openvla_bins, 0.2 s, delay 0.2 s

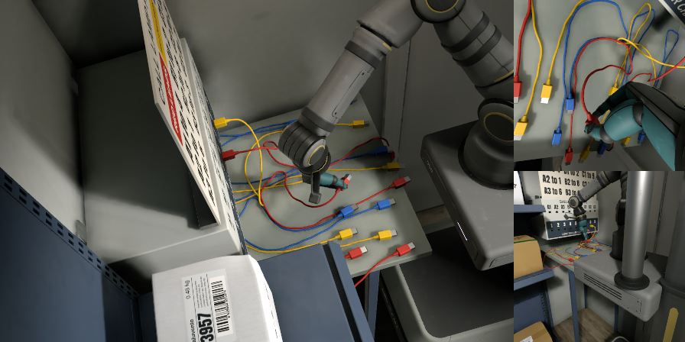R 165 30 1073, 80 33 51, -54 2 84, 5, tips 13 26 104, 13 50 105, 6 38 53. Base. Camera 1883, -17 -52 -84

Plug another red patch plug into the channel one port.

122 134 117 99 108 98 0 128 128 128 128 128 128 128 128 128 128 128 128
